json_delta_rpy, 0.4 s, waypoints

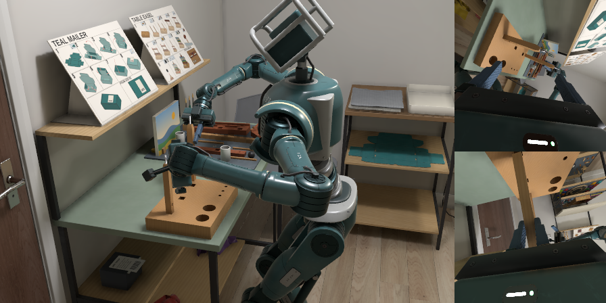R 403 9 216, 0 82 -57, -100 -1 -1, 19. L 309 357 273, 44 -75 -49, 24 -43 87, 110. Base. Camera -198 1459 835, 28 -87 -39, -95 -30 -3

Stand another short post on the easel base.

{"right": {"position": {"x": -0.6, "y": 3.3, "z": -3.5}, "rotation": {"roll": 0.0, "pitch": 0.2, "yaw": -0.4}, "grip": 0.00}, "left": {"position": {"x": -0.1, "y": 0.2, "z": -0.2}, "rotation": {"roll": 0.0, "pitch": -0.1, "yaw": 0.0}}}
